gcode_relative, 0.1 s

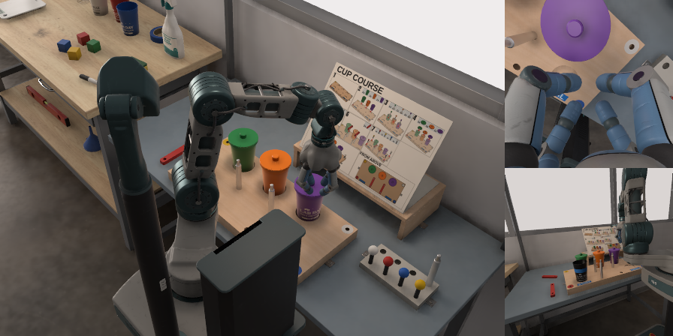R 17 -402 191, 0 0 -100, -99 12 0, 31, tips 0 -25 157, 25 0 157, 0 25 157, -26 0 157. Base. Camera -644 438 1226, 55 -49 -68, -67 -74 0

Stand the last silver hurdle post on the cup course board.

G91 G1 X-22.9 Y-6.8 Z-2.9 A-0.1 B0.1 C-1.1 S31.1
